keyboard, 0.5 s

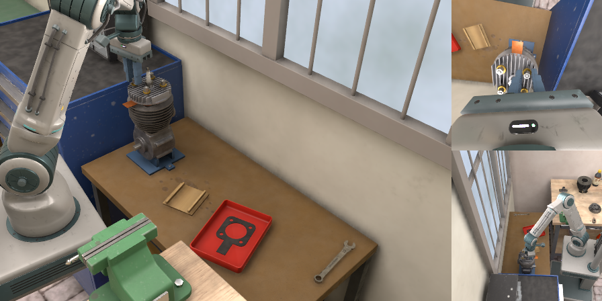R -245 663 1173, -1 100 0, -82 -1 57, 20. Base. Camera 943, 1 61 79, 100 -2 0

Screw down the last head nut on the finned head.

> d1 x20
